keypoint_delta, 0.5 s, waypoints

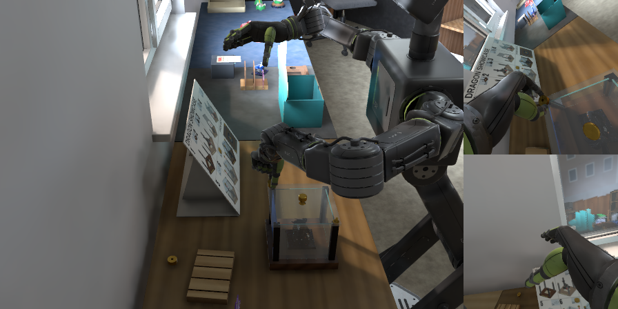R 28 477 1237, -50 47 -72, -86 -35 37, 96, tips 15 -12 123, 21 106 124, 4 106 125, -13 107 122, -28 104 102. L 93 779 1068, 0 100 0, 15 0 -99, 10, tips 13 -30 124, 16 -65 125, 7 -45 69, -9 -41 62, -21 -41 56. Camera 1754, -1 54 84, 100 2 0

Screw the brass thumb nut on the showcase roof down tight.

R500500500 L499500500499501510502501490t495482497i507515496m500500499r500500499l500500500
